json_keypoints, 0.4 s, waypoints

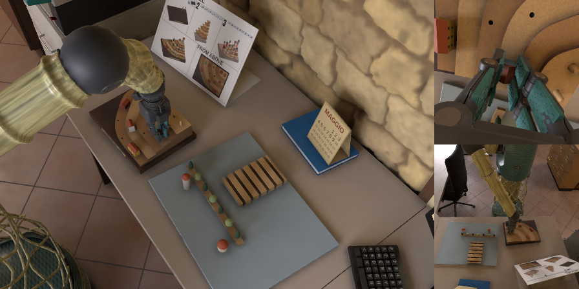R 716 -36 86, 1 1 -100, 100 8 1, 17. Base. Camera 427 -887 1217, 30 51 -81, 86 -51 0
{"arm": {"points": [715.2, -37.1, 206.0, 697.7, -37.7, 85.8, 734.1, -34.6, 86.1]}, "base": [0.0, 0.0, 0.000]}

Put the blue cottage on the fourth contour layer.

{"arm": {"points": [715.9, -37.1, 201.6, 691.1, -38.3, 81.5, 742.4, -33.9, 81.8]}, "base": [0.1, 0.0, 0.000]}
